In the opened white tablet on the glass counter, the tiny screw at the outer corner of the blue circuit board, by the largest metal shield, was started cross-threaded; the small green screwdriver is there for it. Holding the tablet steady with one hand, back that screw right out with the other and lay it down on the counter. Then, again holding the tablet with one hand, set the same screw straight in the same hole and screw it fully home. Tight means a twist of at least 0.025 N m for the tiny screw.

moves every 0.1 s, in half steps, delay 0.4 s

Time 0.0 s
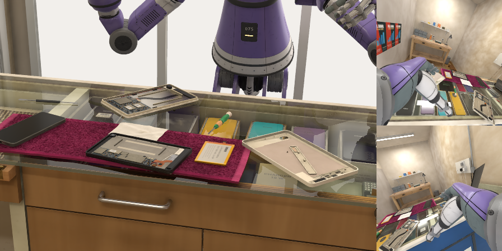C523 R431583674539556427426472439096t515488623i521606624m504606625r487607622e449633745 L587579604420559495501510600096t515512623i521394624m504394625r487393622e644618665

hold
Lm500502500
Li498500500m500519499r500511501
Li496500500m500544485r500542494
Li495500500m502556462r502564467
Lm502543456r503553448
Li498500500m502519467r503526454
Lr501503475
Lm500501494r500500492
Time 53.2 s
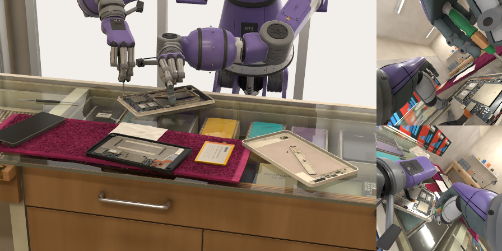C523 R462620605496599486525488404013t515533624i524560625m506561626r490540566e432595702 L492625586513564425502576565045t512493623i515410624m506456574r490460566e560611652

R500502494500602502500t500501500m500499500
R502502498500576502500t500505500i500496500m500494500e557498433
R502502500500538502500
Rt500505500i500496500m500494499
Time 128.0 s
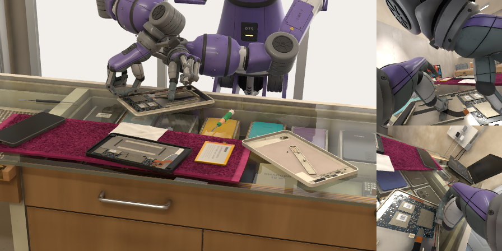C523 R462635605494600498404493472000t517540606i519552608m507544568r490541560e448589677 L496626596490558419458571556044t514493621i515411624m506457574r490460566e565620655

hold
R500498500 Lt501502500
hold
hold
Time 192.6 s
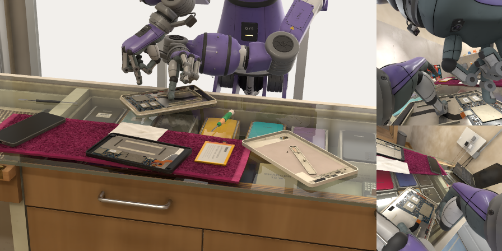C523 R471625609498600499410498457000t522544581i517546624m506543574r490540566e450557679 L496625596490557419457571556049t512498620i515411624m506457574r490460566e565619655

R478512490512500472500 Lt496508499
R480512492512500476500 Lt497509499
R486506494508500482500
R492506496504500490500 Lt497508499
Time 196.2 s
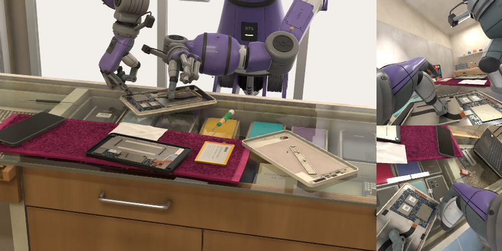C523 R465631608537592517418540460000t521544580i518548625m506543574r490540566e445565681 L496625596490558419457571556049t512498619i515411624m506457574r490460566e565619655

hold
Lt497508498
Lt497509498
Lt497508499
hold
R500500500 Lt497510499
R500498498
R496498496 Lt497508499
R494500496
R494502496
R496502496
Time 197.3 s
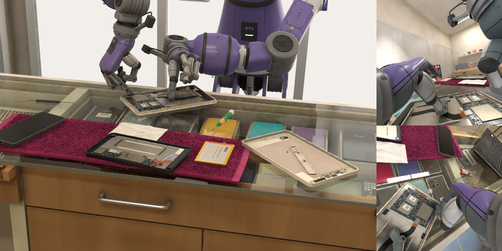C523 R466631608537592517418540460000t521544580i518548625m506543574r490540566e445565681 L496625596490558419457571556049t512498620i515411624m506457574r490460566e565619655

hold
R498502498 Lt497509498
R498504500 Lt497508498
Lt497509498
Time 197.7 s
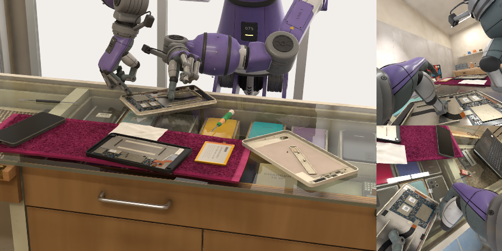C523 R465631607537592517418540460000t521544580i518548625m506543574r490540566e445565681 L496625596490558419457571556049t512497620i515411624m506457574r490460566e565619655

Lt497509499
R500502498 Lt497508499
hold
hold
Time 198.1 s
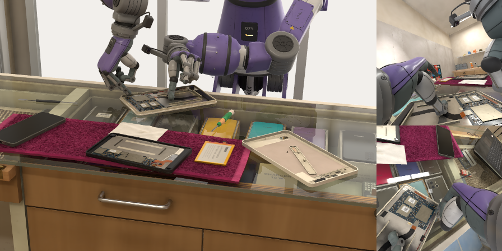C523 R465632607537591517418540460000t521544580i518548625m506543574r490540566e446565681 L496625596490558419457571556049t512498619i515411624m506457574r490460566e565619655

hold
R500500500
R502500500 Lt497510499
R504500502
Lt498509499
R504502502
R506502502 Lt498510499
Ri500497499 Lt498507499
Ri500496499
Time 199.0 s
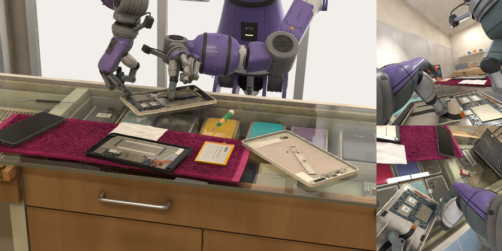C523 R465632607536592517417540460000t521544580i517549625m506543574r490540566e445565681 L496625596490558419457571556049t512498619i515411624m506457574r490460566e565619655

Ri500495498 Lt497508499
Ri500494498
Lt497511499
Ri500497499 Lt498509499
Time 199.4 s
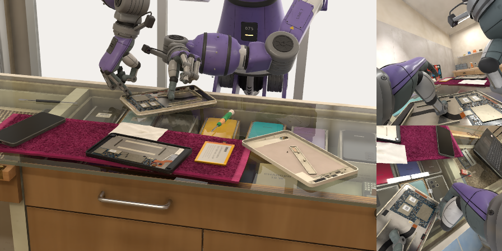C523 R465631607536592517417540460000t521544580i517551626m506543574r490540566e445565681 L496625596490558419457571556049t512498620i515411624m506457574r490460566e565619655

Ri500495498 Lt498511499
Lt499509499
Lt499511498
Ri500497499 Lt500509499
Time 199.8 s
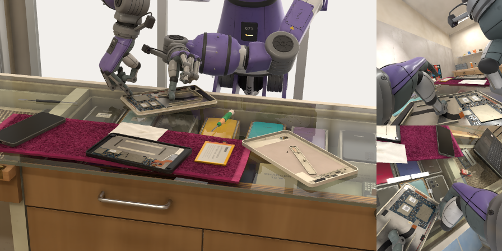C523 R465632608536592517417540460000t521544580i517549625m506543574r490540566e445565681 L496625596490558419457571556049t510497620i515411624m506457574r490460566e565619655

R502500498 Lt500511499
R500498498 Lt500508499
R498496498i500496499
R498492498
R496490496i500501500 Lt500509499
R494490496
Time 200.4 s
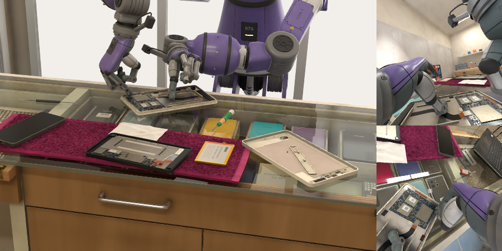C523 R465632608536592517417540460000t521544580i517548625m506543574r490540566e445565681 L496625596490558419457571556049t511498620i515411624m506457574r490460566e565619655

R492490496i499503501
Ri500501500 Lt499509499
hold
R500502498
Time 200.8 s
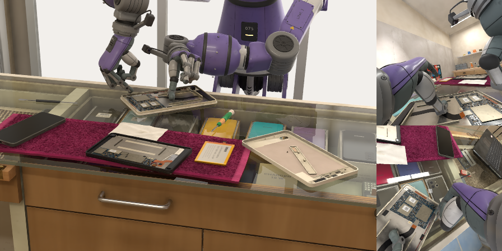C523 R465630607536592517418540460000t521544580i518545623m506543574r490540566e445565681 L496625596490558419457571556049t511497620i515411624m506457574r490460566e565619655

Ri500499500 Lt500509499
hold
hold
R500494500496498502500i500501501 L500488496498504492500
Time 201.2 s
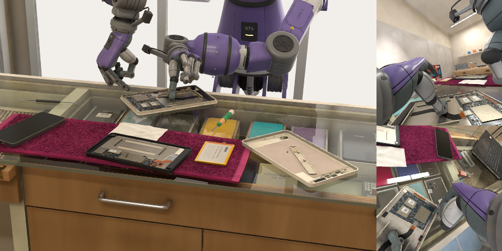C523 R464629607537592517418540460000t521544580i518547624m506543574r490540566e445564681 L496625596490558419457571556049t511497620i515411624m506457574r490460566e565619655

R498486500492494506500 L502464492494510484500
R494478498486490512500e490480518 L506440488492516478500t500505500e531468462
R492476498482488514500e488480520 L510430488490520474500t503491501i500503496
R486476498480488516500e484484526 L510434486490522470500t504482494i500508487e544472465
R480482496480488516500 L510448484490522470500t504476487i501511484e544486477
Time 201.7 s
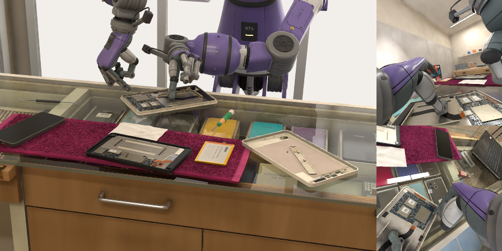C523 R464628607536592516418540459000t521544580i517546624m506543574r490540566e445564681 L496624596490558419459572556052t512501619i515411624m506457574r490460566e566619654

R476488494480488516500 L512460482490522470500i501510488e548486477
R476492492480486514500 L512472482490520470500t502488492i502510495
R476494492480486514500 L514484480490520470500t500498497i500502498
R474496494480488516500 L514490478492522470500t501495498i501505498m500500498r500499498
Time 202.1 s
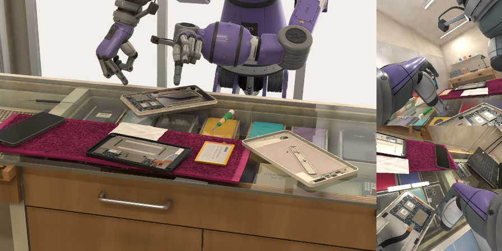C523 R462624606526596508418526449000t521544580i518546624m506543574r490540566e443560686 L497611593490554417481581555046t514497619i515415620m506457574r490460566e573612647

R474500494480488516500 L514500478492522470500t500498500i500503500m500500501r500500501
R474502494478488516500 L514506478492522470500m500500501r500500501
R474504494480488514500 L514512478492524472500
R474504494480488514500 L516516478494524472500i500502500
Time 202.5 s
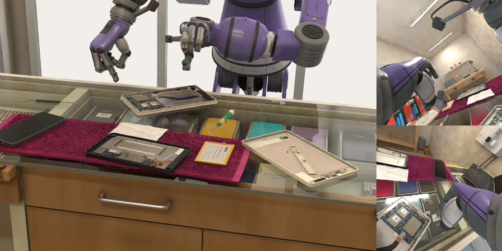C523 R456622604515599495422509439000t521544580i518546624m506543574r490540566e439560691 L500604589489551414508586550021t517478606i517427608m506457574r490460566e583609642

R474506492480488516500 L518520478494524472500t501496499i501505499m500500497r500500497e552470491
R474506494478488516500 L516522478496524472500t500501500i500501500m500499500r500500499
R474508494478488516500 L516522478498526472500t501500500i500499500r500500501
R474512494480486516500 L516524480498526472500t500501500m500500502r500500502
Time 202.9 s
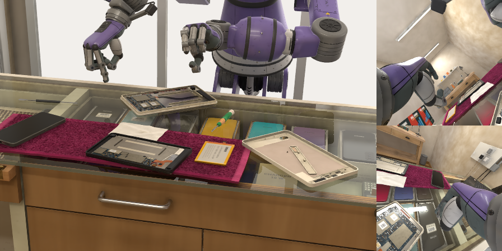C523 R450622602504598482427491432000t521544580i518546624m506543574r490540566e435563696 L503605585486548414534584541018t517476606i517430608m506457574r490460566e594604639

R476512494480486514500 L516522480500526472500r500500501
R474514494480488514500 L516522482502526472500e534454496
R474516494478488514500 L516520482502528474500e522418490
R478516496480488516500 L516520482504528474500e514408492
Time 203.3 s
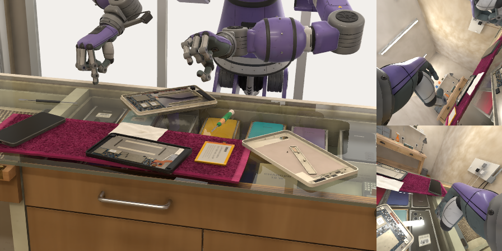C523 R445623600495594467436472429000t521544580i518546624m506543574r490540566e432566701 L506610580481549415557576530017t517476606i517432607m506456574r490460565e605598638

R482516498482490514500 L518520480506528474500e508418496
R490514498486492510500 L516518484508528474500e504438500
R496512500 L518520484508526472500e496448500
L514516484508526474500e494458502
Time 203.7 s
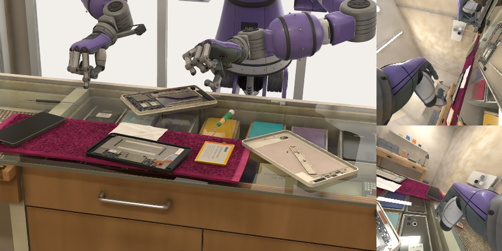C523 R439625598489588453446456428000t521544580i518546624m506543574r490540566e430572705 L509614577475553419576563517017t517475606i517431607m506457575r490460566e611588637

L514518486508528474500e490472500
L514518486508528474500
L514518486508526474500
L514516486508526474500e486510498
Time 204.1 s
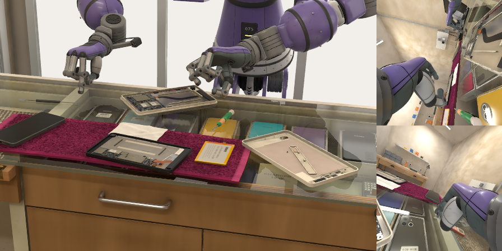C523 R437628598486582445454445430000t521544580i518546624m506543574r490540566e428576708 L512619573470561427588547503017t517475606i517431607m506457575r490460566e612574636

L514516488508528474500
L514520488508526474500
L512520488508528474500e460526495
L512518488506526474500e454528495
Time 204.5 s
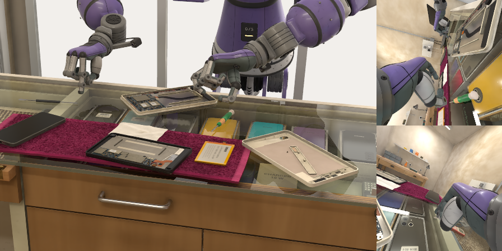C523 R437628598486582445454445430000t521544580i518546624m506543574r490540566e428576708 L515623570469570436595530487017t517475606i517431607m506457575r490460566e610570636

L512516490506522478500e452524497
L508510494504516484500
L504506498502508492500
hold
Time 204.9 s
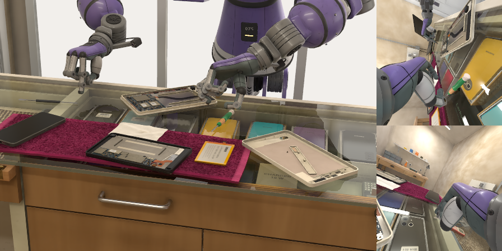C523 R437628598486582445454445430000t521544580i518546624m506543574r490540566e429576708 L518627568471579446594513469017t517475606i517431607m506457575r490460566e604575635

hold
hold
hold
L500512500
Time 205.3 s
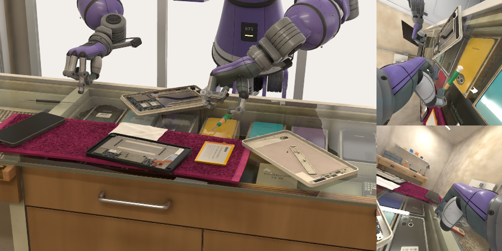C523 R437628598486582445454445430000t521544580i518546624m506543574r490540566e429576708 L520629567475584451591503458017t517475606i517431607m506457575r490460566e597578635

L502524498
L502528498
L500524500
L500520500
L500514500
L500508500
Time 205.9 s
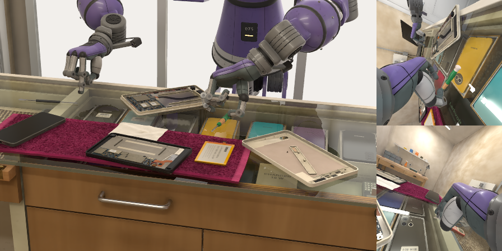C523 R437628598486582445454445430000t521544580i518546624m506543574r490540566e428576708 L520632567475584451591503458017t517475606i517431607m506457575r490460566e596580635

hold
hold
hold
Lt500495500i500505500
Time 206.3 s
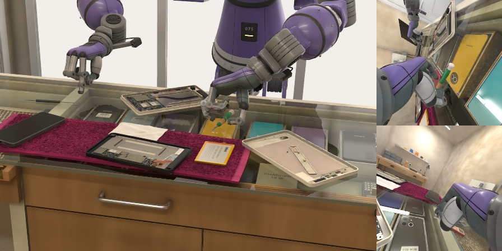C523 R437628598486582445454445430000t521544580i518546624m506543574r490540566e428576708 L520636566475584451591503458017t517475606i517431607m506457575r490460566e596583635

hold
hold
Li501505500
Li501505500
Lt501499500i501505500
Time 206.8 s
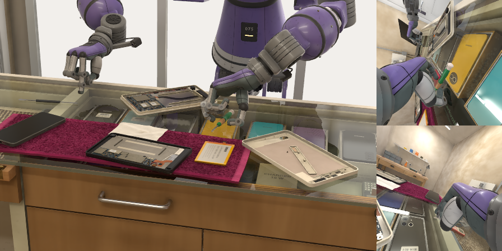C523 R437628598486582445454445430000t521544580i518546624m506543574r490540566e428576708 L520636567475584451591503458014t517474606i517433608m506457575r490460566e596583635

Lt500497500i500505500
Lt500496500i500505500
Lt500496500i500505500
Lt500497500i500505500
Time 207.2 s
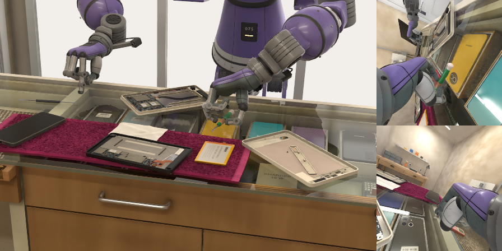C523 R437628598486582445454445430000t521544580i518546624m506543574r490540566e428576708 L520636567475584451591503458008t517470606i518438608m506457574r490460566e596583635

Lt500501500i500501500
Lt501498498i501503498m500500498r500500498
Lt501494497i501506496m500500497r500500497
Lt501493497m500500497
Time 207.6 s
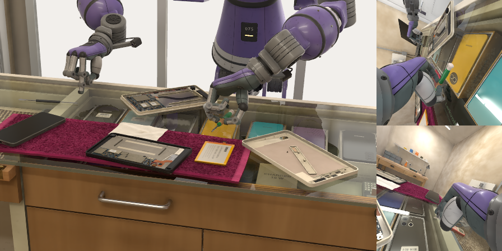C523 R437628598486582445454445430000t521544580i518546624m506543574r490540566e428576708 L520636567475584451591503458002t517467606i518443608m506457574r490460566e596583635

L500502500i501507497m500500497r500500497
Lt500493497m500500497r500500497
Lt500494497m500500497
Lt500493497m500500497r500500497
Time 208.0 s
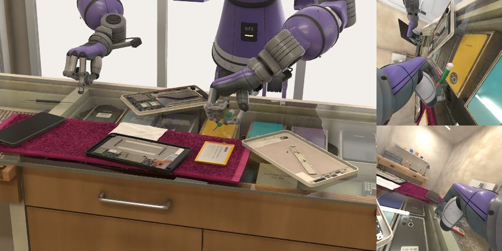C523 R437628598486582445454445430000t521544580i518546624m506543574r490540566e428576708 L520636567475584451591503458001t518466606i519444608m506457572r490460564e596583635

Li502508496m500500497
Lm500500497r500499497
Lt501493496m500500497
Lm500500497r500499498
hold
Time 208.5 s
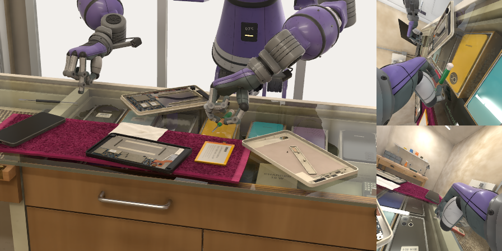C523 R437628598486582445454445430000t521544580i518546624m506543574r490540566e428576708 L520636567475584451591503458001t518466606i518444608m506457568r490460561e596583635

Lm500499498r500499499
hold
hold
Lm500499500r500499499
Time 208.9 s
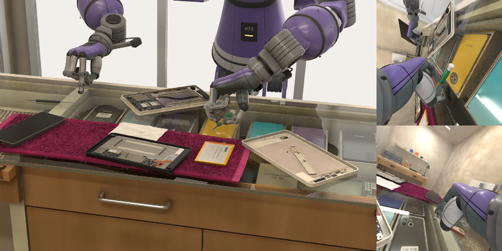C523 R437628598486582445454445430000t521544580i518546624m506543574r490540566e428576708 L520636567475584451591503458001t518466606i520444608m506457564r490459558e596583635

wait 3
L500498500
L500492500
L500484500t501494497i500506496
L500476500t501497498i500504497
L500472500t500498499i499503498m500500501r500500501
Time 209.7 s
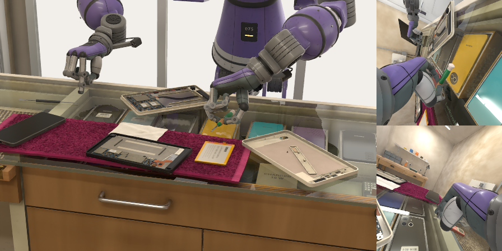C523 R437628598486582445454445430000t521544580i518546624m506543574r490540566e428576708 L520636567475584451591503458002t518466606i520444608m506455563r490457556e596583635

L500472500
L500482500m500501502
Lr500501501
Lt500497499i501504499
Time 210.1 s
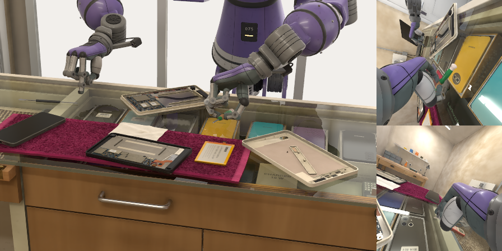C523 R437628598486582445454445430000t521544580i518546624m506543574r490540566e428576708 L520633567475584451591503458001t518466606i519444608m506455563r490457556e596581635

hold
hold
hold
hold
